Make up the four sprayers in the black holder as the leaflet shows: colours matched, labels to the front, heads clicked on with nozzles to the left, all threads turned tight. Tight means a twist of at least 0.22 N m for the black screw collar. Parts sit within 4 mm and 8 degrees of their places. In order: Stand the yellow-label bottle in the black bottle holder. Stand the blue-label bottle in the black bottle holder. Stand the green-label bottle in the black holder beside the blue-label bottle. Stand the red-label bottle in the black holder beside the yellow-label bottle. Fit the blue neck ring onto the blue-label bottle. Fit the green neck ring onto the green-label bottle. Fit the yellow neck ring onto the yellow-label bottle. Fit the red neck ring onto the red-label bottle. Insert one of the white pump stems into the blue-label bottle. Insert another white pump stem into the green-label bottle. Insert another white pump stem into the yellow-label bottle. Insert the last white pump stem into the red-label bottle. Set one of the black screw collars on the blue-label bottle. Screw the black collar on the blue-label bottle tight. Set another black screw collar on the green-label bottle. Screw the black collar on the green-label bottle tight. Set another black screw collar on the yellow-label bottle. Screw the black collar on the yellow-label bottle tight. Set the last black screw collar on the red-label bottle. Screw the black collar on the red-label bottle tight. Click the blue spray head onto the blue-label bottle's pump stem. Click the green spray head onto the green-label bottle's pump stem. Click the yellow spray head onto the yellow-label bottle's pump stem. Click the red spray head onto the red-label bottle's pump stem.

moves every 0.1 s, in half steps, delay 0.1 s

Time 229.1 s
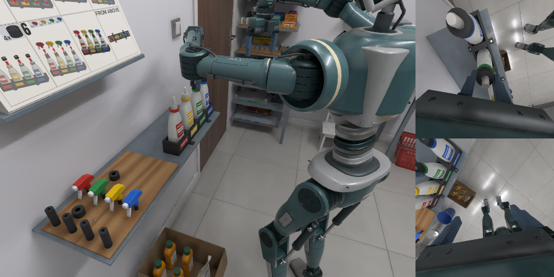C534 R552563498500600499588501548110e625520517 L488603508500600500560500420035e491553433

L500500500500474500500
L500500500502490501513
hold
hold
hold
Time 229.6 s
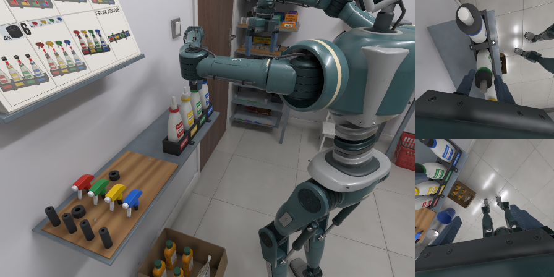C534 R552563498500600499588501548110e625520517 L488603508500600500570500429048e491553433

hold
hold
hold
hold
hold
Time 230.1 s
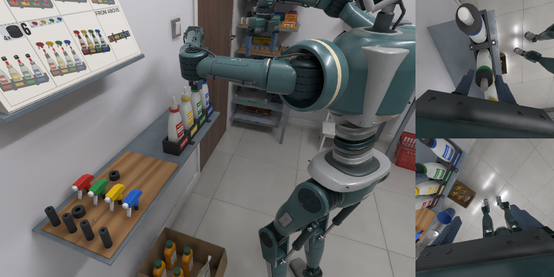C534 R552563498500600499588501548110e625520517 L488603508500600500570500429048e491553433

L500478500
L498454499500498500504
L493442497500494500500
L481448489498488499500
L458464478500480500500
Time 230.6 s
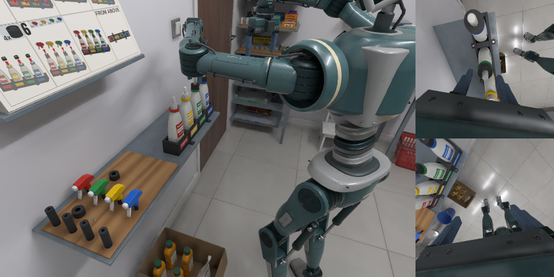C534 R552563498500600499588501548110e625520517 L487594507500600500572500431052e491550433

L435484465500474500500
L421514451500470500500e485502462
L421536447500466500500e484508459
L427554448500464500500e486518456
L436564449500464500500
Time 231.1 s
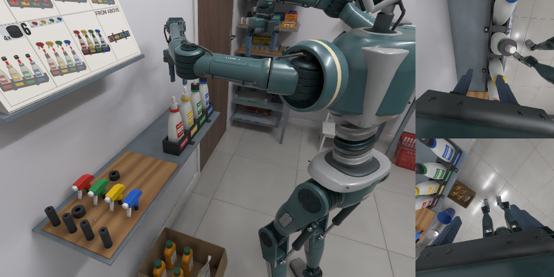C534 R552563498500600499588501548110e625520517 L469595497501600500588500452052e488549426

L443568448500464500500
L449570449499464502500
L454568447499464502500
L460566445500464500500
L461564442500462500500
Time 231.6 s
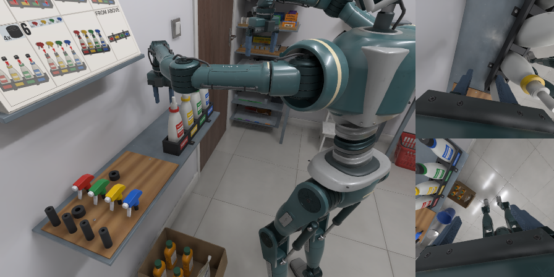C534 R552563498500600499588501548110e625520517 L455613483500600500599500483052e485556416

L464562441500462500500
L467558435500464500500
L468554432502464501500
L468548427502464501500
L470544424500464500500e501504452
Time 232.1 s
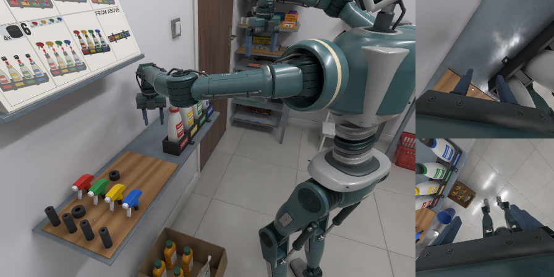C534 R552563498500600499588501548110e625520517 L445629467500600500599500517052e484561405

L470538419500462500500e500498453
L469534417500462500500
L466528413500464500500
L465524410500464500500
L460516408500464500500
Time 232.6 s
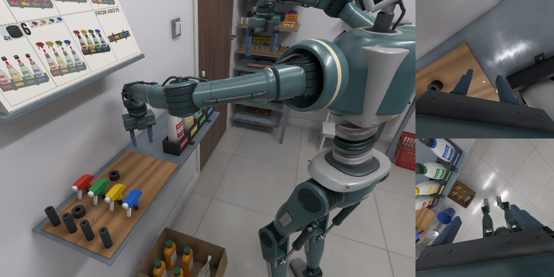C534 R552563498500600499588501548110e625520517 L436638445500600500587500549052e485562393

L456508406500464500500
L452500406500464500500
L450496405498464499500
L452494415498470499500
L458494429500476500500
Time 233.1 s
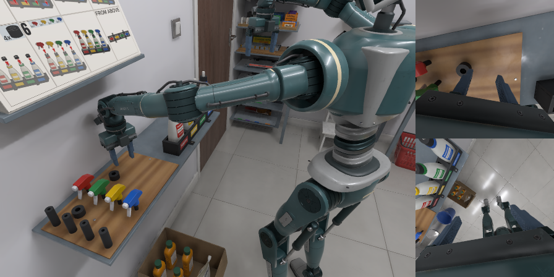C534 R552563498500600499588501548110e625520517 L424639420501600500567500574052e486562385

L471502455500484500500
L484510477500490500500
L493510492
hold
hold
